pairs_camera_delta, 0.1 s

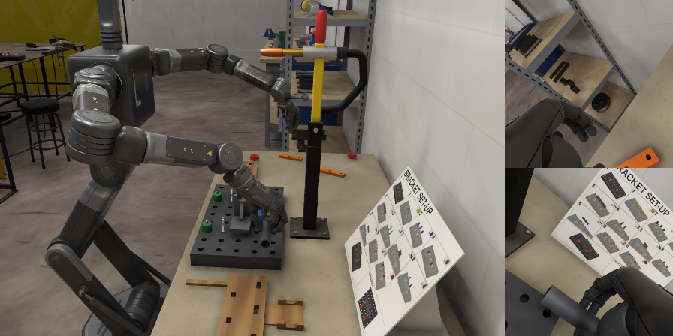R 40 154 1112, 1 93 38, 100 2 -7, 22, tips 15 27 124, 23 64 125, 6 64 125, -10 41 57, -21 40 52. L 174 -176 1885, 0 91 41, -44 36 -82, 36, tips 15 -21 124, 24 -72 126, 6 -72 125, -10 -40 66, -21 -39 60. Base. Camera 670, 0 -92 -39

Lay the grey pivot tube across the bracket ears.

R: position x=-20 y=-45 z=+60 rotation rx=+0.2 ry=-0.2 rz=+0.3 grip=-14 thumb thumb_x=+1 thumb_y=+13 thumb_z=-3 index index_x=-1 index_y=-8 index_z=-2 middle middle_x=+0 middle_y=-7 middle_z=-2 ring ring_x=+0 ring_y=+0 ring_z=+0 little little_x=+0 little_y=+1 little_z=-1 | L: position x=+0 y=+0 z=+0 grip=-1 thumb thumb_x=+0 thumb_y=+0 thumb_z=+1 index index_x=+0 index_y=+0 index_z=+0 middle middle_x=+0 middle_y=+0 middle_z=+0 ring ring_x=+0 ring_y=+0 ring_z=+0 little little_x=+0 little_y=+0 little_z=+0 | base forward=+0 left=+0 turn_left=+0.0
